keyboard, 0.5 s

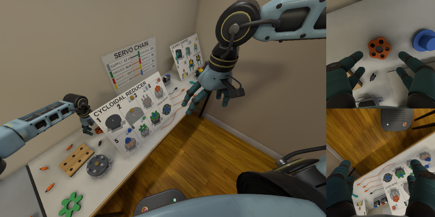R 140 279 262, 0 100 0, -96 0 -26, 112, tips 19 -66 131, 19 66 131, -19 66 131, -19 -66 131. L -381 581 347, 0 100 0, 84 0 54, 67, tips 19 42 131, 19 -42 131, -19 -42 131, -19 42 131. Base. Camera 629, 0 76 65, 100 0 0

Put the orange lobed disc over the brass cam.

L> a1 f31
